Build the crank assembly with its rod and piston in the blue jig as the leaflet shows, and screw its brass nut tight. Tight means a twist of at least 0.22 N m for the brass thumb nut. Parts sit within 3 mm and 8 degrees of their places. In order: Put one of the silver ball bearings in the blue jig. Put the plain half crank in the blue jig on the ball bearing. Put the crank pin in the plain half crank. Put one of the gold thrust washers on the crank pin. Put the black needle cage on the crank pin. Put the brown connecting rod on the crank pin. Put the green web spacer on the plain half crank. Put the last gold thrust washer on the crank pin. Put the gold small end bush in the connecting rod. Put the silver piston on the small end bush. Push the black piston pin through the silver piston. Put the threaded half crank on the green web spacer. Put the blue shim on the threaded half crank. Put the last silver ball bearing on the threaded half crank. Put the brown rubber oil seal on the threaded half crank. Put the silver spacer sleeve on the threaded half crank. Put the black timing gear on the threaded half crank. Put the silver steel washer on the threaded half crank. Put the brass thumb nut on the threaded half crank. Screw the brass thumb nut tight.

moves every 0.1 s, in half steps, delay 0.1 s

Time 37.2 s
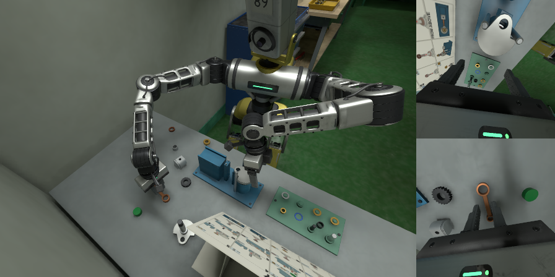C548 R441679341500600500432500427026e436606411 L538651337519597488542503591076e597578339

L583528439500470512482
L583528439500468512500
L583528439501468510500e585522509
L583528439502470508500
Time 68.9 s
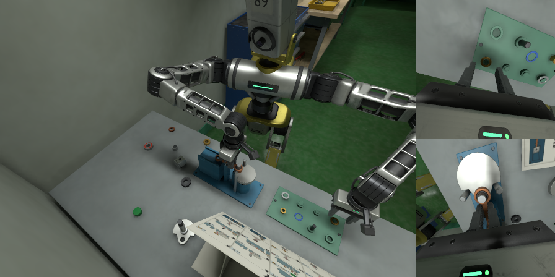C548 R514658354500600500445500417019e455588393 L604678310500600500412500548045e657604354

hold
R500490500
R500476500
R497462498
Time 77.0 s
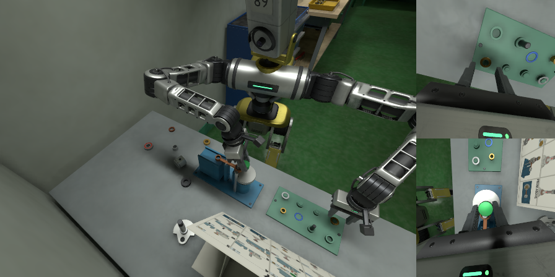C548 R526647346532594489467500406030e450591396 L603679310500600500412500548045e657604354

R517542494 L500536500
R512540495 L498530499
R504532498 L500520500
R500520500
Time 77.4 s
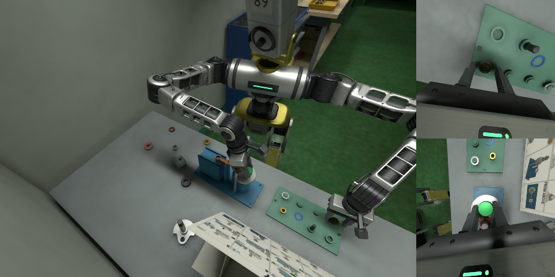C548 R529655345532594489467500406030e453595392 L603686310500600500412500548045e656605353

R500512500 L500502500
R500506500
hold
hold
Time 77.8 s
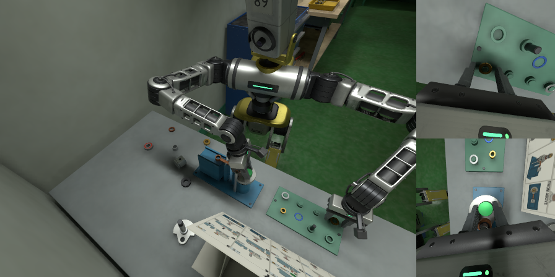C548 R529658344532594489467500406030e453596392 L603686310500600500412500548045e655606352

L500500500500498500479
hold
hold
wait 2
L500500500500502500495
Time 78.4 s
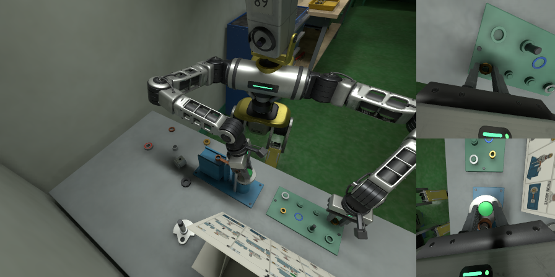C548 R529658345532594489467500406030e453596392 L603686310500600500412500547028e655606352

hold
hold
R500500500500500500515
R500500500500500500511
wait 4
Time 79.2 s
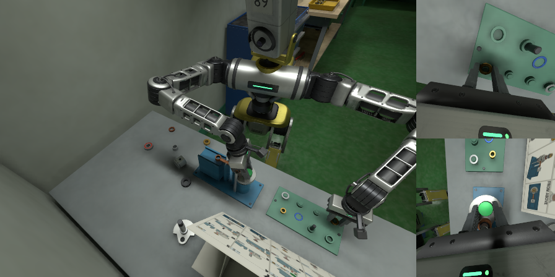C548 R529658345532594489467500406030e453596392 L603686310500600500412500548028e655606352

R500498500 L500498500
R500484500 L500486500
R500468500 L499472502
R496454502500498500500 L490466506
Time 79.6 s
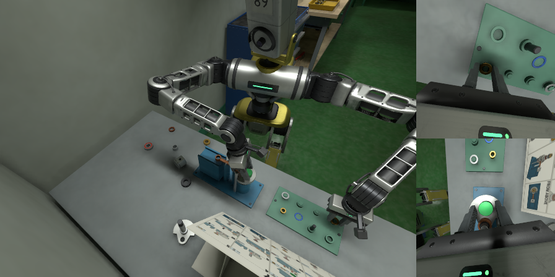C548 R529657345532594489467500406041e453596392 L603685310500600500412500548028e656605353

R488450505499496502500 L474468513
R470464513499488506500 L451466525500502500500
R451488525497480510522e473488531 L431464536e475476479
R433504533496474511500e460496542 L420460544500502500500e464470475
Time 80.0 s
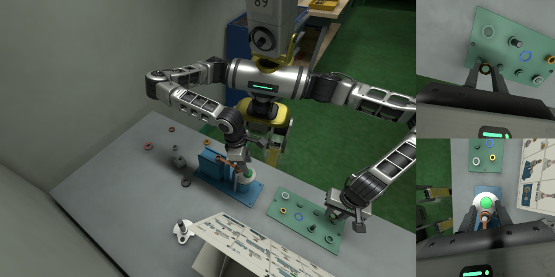C548 R526647346530595490471499404041e451592395 L598678313500600500412500548028e655604352

R418510538495468513500e452508551 L413458547502504501500
R413514540495464513500e452512556 L410458548502504501500
R414514541497464514500e456510558 L410458548500504500500
R414514541497466514500e459512559 L410458548
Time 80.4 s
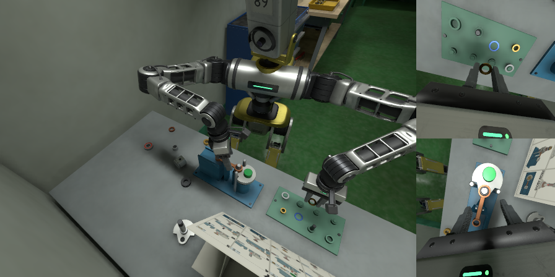C548 R509649354524597492494493400063e442593406 L580669323500600500413500550028e646597346

R414516541497464514500e462512561 L411458546502504501500
R412518542498464515500 L411456546502504501500
R412518542499464513500 L411456546
R414522541499464513500 L410458548500504500500
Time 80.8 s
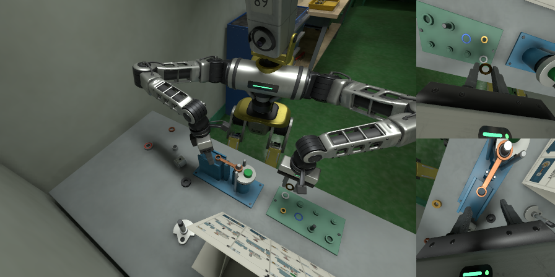C548 R491652363516599494521491403063e433595419 L561660333500600500415500552028e631590339

R414528541501464514500 L410458548
R414542541501464514500 L410462548500504500500
R417556540502466513500 L410466548e409472501
R424566537503468511500 L409474550501504503500e408476507
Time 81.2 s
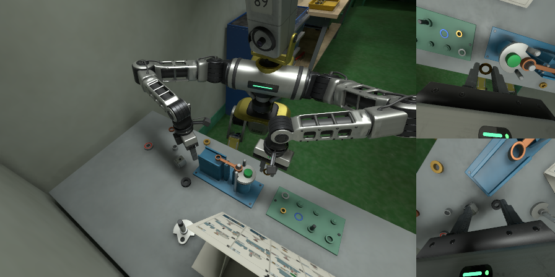C548 R472659371507600497546494412063e428601433 L541651343501600500416501554028e612584337

R431566532501472510500 L414482545
R449550524500478507500 L434490534
R469532514501486505500 L458494522500502500500
R485516505 L481496510
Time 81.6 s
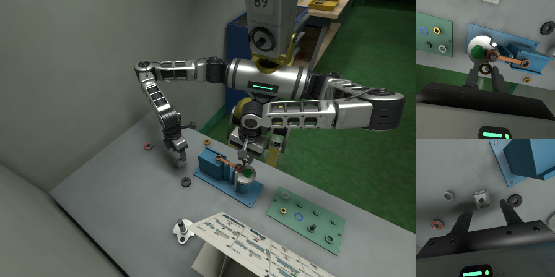C548 R458672378501600499564499423063e426606443 L524647353500600500417500556028e594580338

R495506501
R500500500500500500500
hold
hold
hold
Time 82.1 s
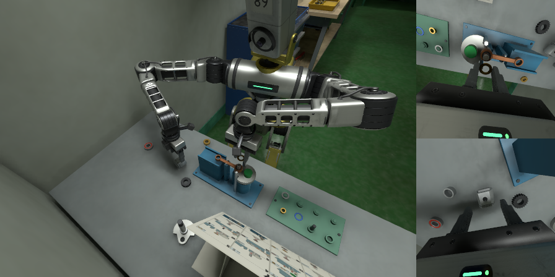C548 R456674379500600500566500425063e426607444 L522646354500600500417500556028e591580339

hold
L496504491
L492510482
L490518481
L493522484
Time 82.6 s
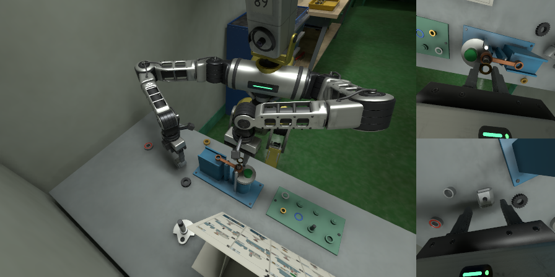C548 R456674379500600500566500425063e426607444 L521648351500600500417500556028e591581339

L496520491
L499518497
L500516500
L499516502
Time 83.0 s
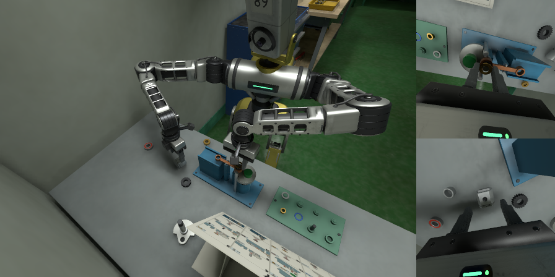C548 R456674379500600500566500425063e426607444 L520652350500600500417500556028e590583338

L500512500
L500510500
L500506500
hold
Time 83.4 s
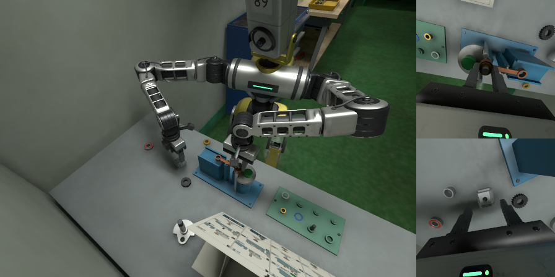C548 R456674379500600500566500425063e426607444 L520655350500600500417500557028e589584337

hold
L500500500500500500514
L500500500500500500508
hold
hold
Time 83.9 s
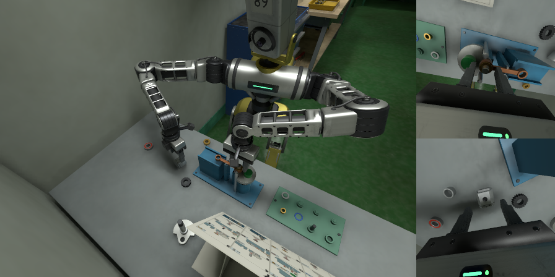C548 R456674379500600500566500425063e426607444 L520655350500600500418500557040e589585337

L500498500
L500486500
L501470498
L508462493
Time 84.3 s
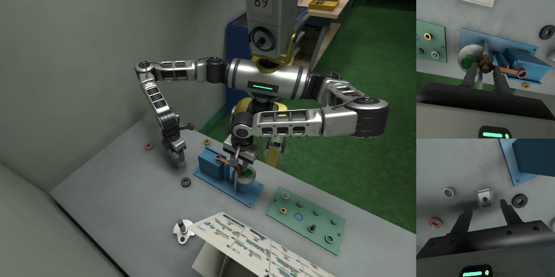C548 R456674379500600500566500425063e426607444 L520654350500600500418500557036e589584338

L521466484500498500500
L542480471
L559498458500496500500
L572516447500494500500
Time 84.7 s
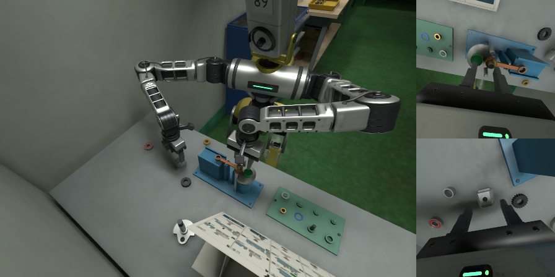C548 R456674379500600500566500425063e426607444 L524647347500600500417500556036e595582338

L579530442500494500500
L578548444500494500500e574524496
L571564448501494498500
L565572454501494498500
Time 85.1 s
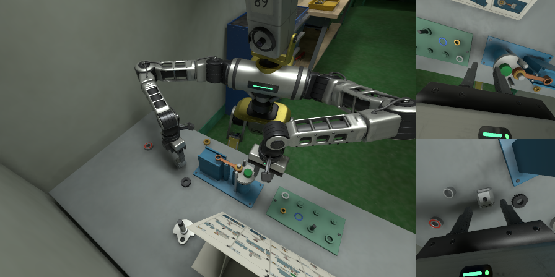C548 R456674379500600500566500425063e426607444 L540653335499600500415499552036e612586336

L563576455
L560576456498496499500
L555570460498496499500
L542552471500496500500
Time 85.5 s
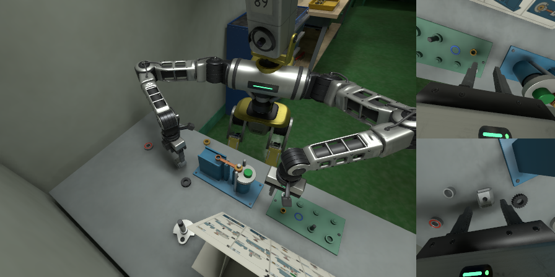C548 R456674379500600500566500425063e426607444 L554669325500600501413500549036e622594335

L527534481
L513516489
hold
hold
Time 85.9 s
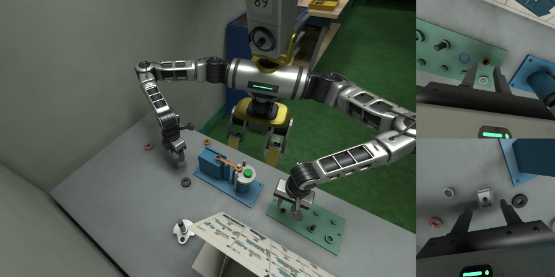C548 R456674379500600500566500425063e426607444 L560677320500600501412500548036e627599336

hold
hold
L498508499
L498518499
L498530499
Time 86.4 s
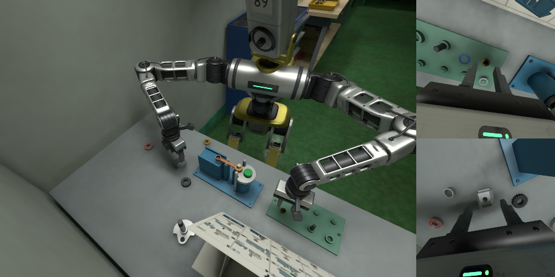C548 R456674379500600500566500425063e426607444 L560678320500600501412500548036e627599336

L498534499
L501528498e495508497
L501518498e498500499
L500510500
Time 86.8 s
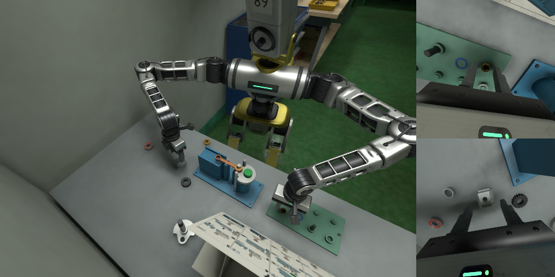C548 R456674379500600500566500425063e426607444 L560684320500600501412500547036e625602335

hold
hold
L500500500499500502479
hold
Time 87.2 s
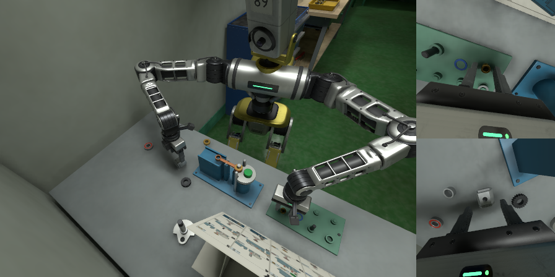C548 R456674379500600500566500425063e426607444 L560685320500600501412500547036e625602335

hold
hold
L500496500
L500486500
L497472501
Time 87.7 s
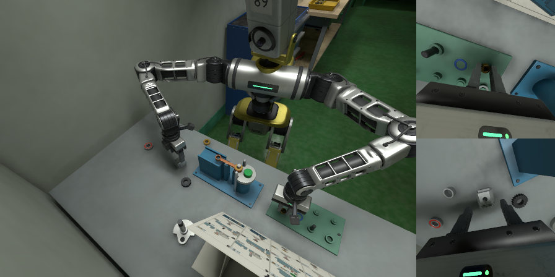C548 R456674379500600500566500425063e426607444 L560685320500600500412499547020e625602335

L488462509501498498500
L475456520
L457442531498498499500
L446426538500496500500
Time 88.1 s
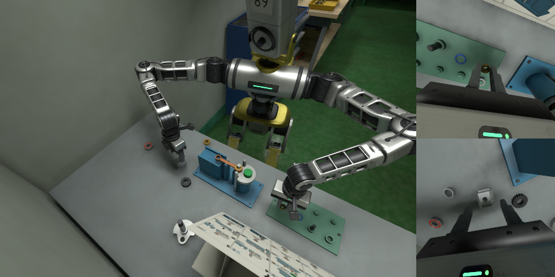C548 R456674379500600500566500425063e426607444 L558678322500600500412500547020e624598335

L441420542500496500500
L440420544500496500500
L439420546500494500500e449452505
L437424545e447452509
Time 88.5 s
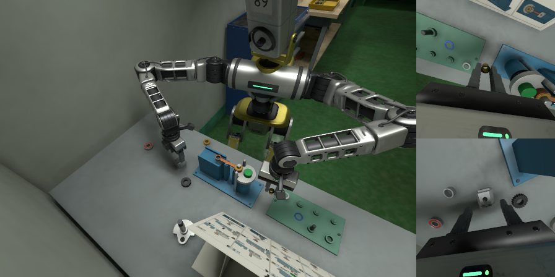C548 R456674379500600500566500425063e426607444 L545661331500600500410500544020e616590335

L441438542500496500500
L442454541502496501500
L434466547502494501500
L422476556500494500500
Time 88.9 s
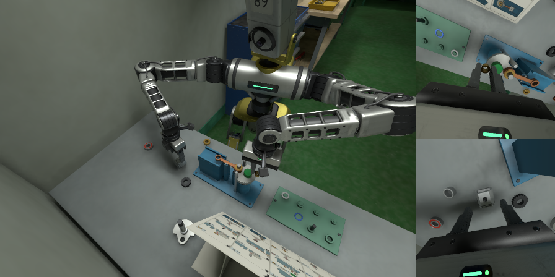C548 R456674379500600500566500425063e426607444 L533648340500600500409500541020e604582337

L413488563500494500500
L412496565500494500500
L413500563500494500500
L418500559499494502500
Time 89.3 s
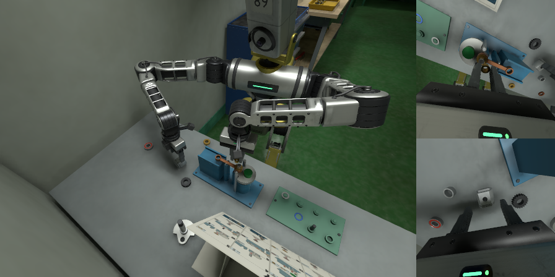C548 R456674379500600500566500425063e426607444 L515644353501600500407500537020e585579341

L439500546501494503500
L461500528
L481500512
L494500503500500500500
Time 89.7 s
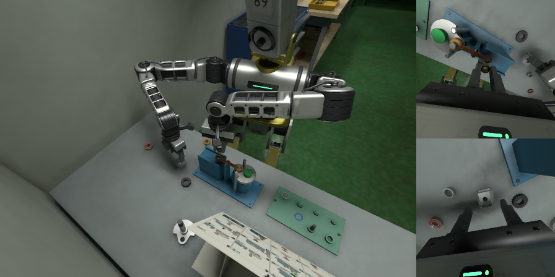C548 R456674379500600500566500425063e426607444 L502644363500600500406500533020e571580346

hold
hold
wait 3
L501510498
R500502500 L500522496
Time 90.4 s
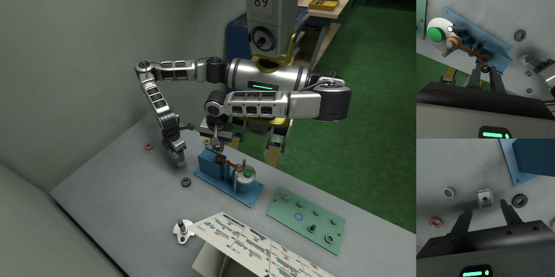C548 R456674379500600500566500425063e426607444 L501644363500600500406500533020e570580346

R500514500 L500532496
R500530500e499500497 L501536498
R500550500 L500530500
R500558500 L498520499
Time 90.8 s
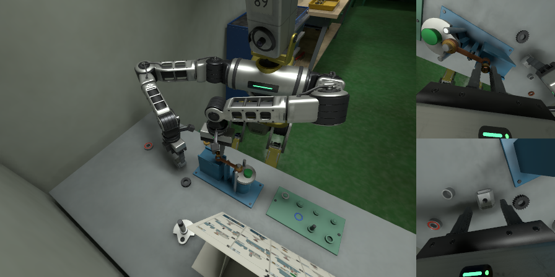C548 R456677379500600500566500425063e426607443 L501650363500600500406500533020e570583345

R501550503 L500514500
R500532500500498500460 L500514500
R500514500500498500460 L501512498
R502504501500500500460 L500508500
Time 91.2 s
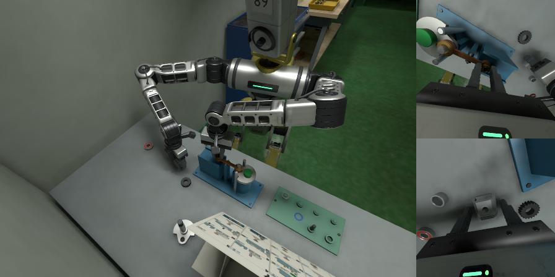C548 R456687379500600500566500425063e426610441 L501654363500600500406500533020e569584345

R500500500500500500490 L500504500
R500500500500500500490
R500500500500500500490
hold
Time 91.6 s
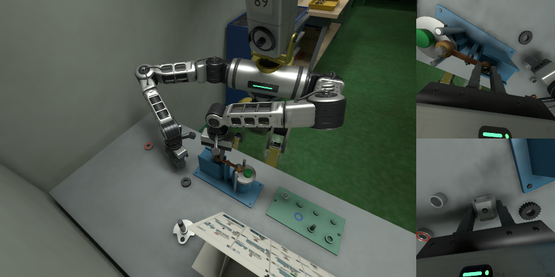C548 R456687379500600500567500425046e426610441 L501655362500600500406500533020e569585345

hold
hold
L500500500500500500515
L500500500500500500508
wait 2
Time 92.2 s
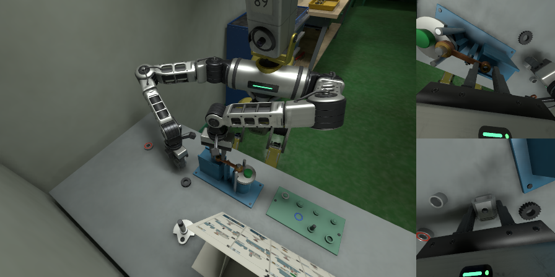C548 R456687379500600500567500425046e426610441 L501655362500600500406500533028e569585345

R500492500 L500494500
R500478500 L500480500
R504462498500504500500 L510472494
R511452497500512500500 L523474483e529480494
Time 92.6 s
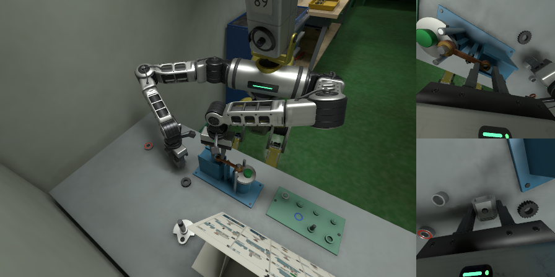C548 R456684379500600500566500425046e426610442 L501653362500600500406500533028e569584345

R519444495499522502500 L544478468500498500500e549480487
R529442494500532500500 L566480453
R533440491500536500500 L581486443500498500500
R535438490500536500500e506470478 L587494437500496500500
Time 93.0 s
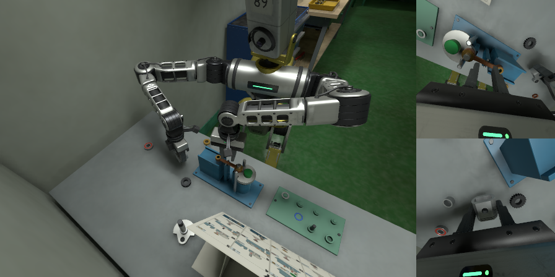C548 R461673378500600500551500414046e426607441 L512648355500600500405500532028e580580342

R535438490500536500500 L590504436501496498500
R534438492501538498500 L591514434501496498500
R533442491501538498500 L590522436
R534450489500536500500 L589530438500496500500e585516493
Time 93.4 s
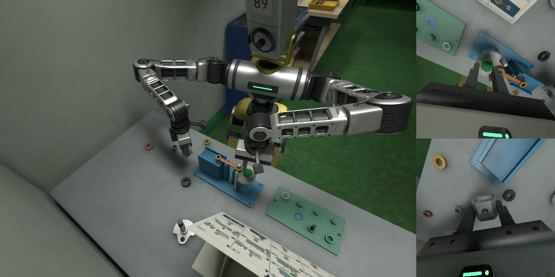C548 R468659376500600500526500403046e428601436 L531650340500600500404500529028e600582337

R534462489500536500500 L586532439
R535476490500538500500 L586536439500496500500
R534490492500538500500 L586540439
R533496491500536500500 L584540438499496497500
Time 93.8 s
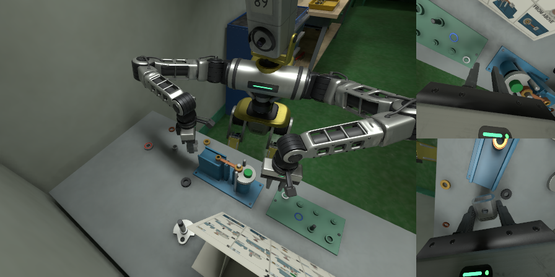C548 R476652374500600500498500400046e430596430 L550657327499600501404499527028e618587337

R533500491500536500500 L584538438
R533500491500538500500 L584538438498496499500
R535500490499538497500 L585540440e553522516
R535500490499536497500 L582538441500496500500e544518516
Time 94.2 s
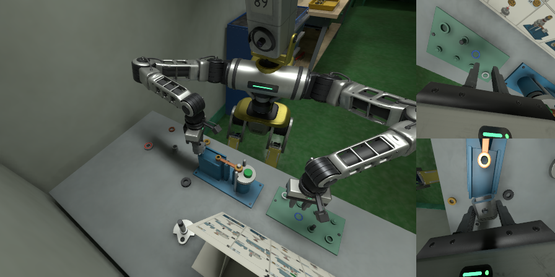C548 R483652372499600500471500404046e432594424 L568665314500600500403500525028e632594339

R532500493500534500500 L567530451
R530500492500532500500 L548522465
R525502493500526500500 L527512481
R514510496500516500500 L511504493
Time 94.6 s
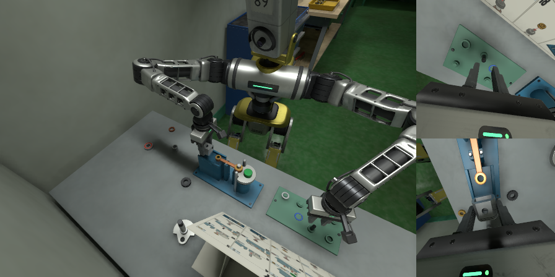C548 R490652370500600500449500414046e435592418 L581671304500600501403500523028e639597342

R505514499500508500500
hold
hold
hold
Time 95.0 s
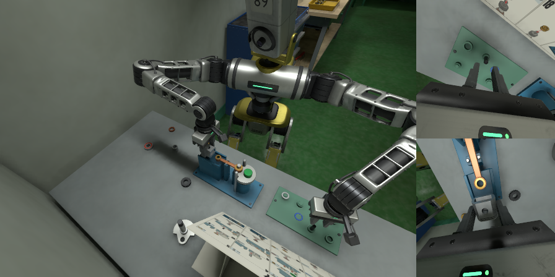C548 R491654370500600500444500417046e436592416 L582672304500600500403500523028e640598342

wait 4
R505510496
R509520492 L500502500
R512522491 L500510500
R515516490 L498520499
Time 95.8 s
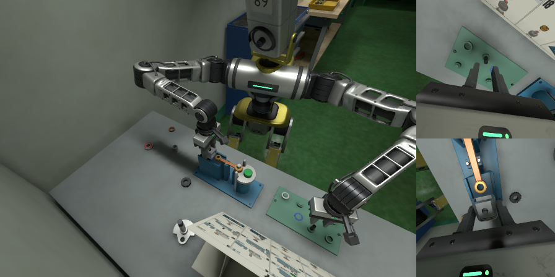C548 R492657369500600500444500417046e436593414 L581672304500600500403500523028e640598342

R519508488 L498532499
R523502483 L500540500
R523500483 L500534500
R522498485 L500520500500500500472
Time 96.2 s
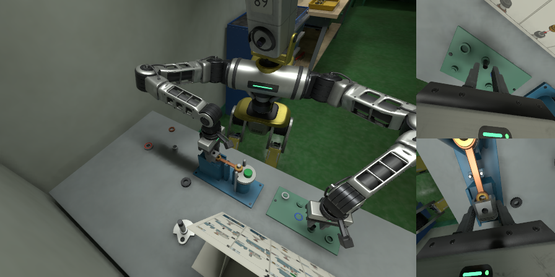C548 R497659366500600500444500417046e439594409 L581679304500600501403500523028e639600341

R518498489 L500508500
R513500494
R507500495
hold
